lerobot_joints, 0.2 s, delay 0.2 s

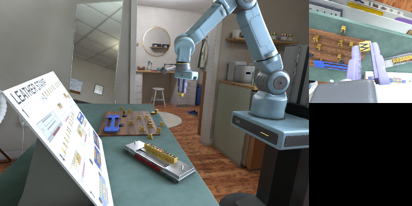R joints 10 25 7 112 -18 51 144, 516 -35 189, 0 0 -100, -38 92 0, 15. Torso joints 526. Base. Camera 843 780 312, -24 -95 -21, -97 24 4
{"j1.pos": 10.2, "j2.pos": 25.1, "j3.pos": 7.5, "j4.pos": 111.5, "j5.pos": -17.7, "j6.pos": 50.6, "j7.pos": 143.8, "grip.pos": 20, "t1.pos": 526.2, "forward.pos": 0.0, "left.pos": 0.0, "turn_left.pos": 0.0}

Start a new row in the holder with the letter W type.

{"j1.pos": 9.7, "j2.pos": 25.1, "j3.pos": 7.3, "j4.pos": 111.5, "j5.pos": -18.3, "j6.pos": 51.3, "j7.pos": 144.3, "grip.pos": 0, "t1.pos": 526.2, "forward.pos": 0.0, "left.pos": -0.2, "turn_left.pos": 0.0}
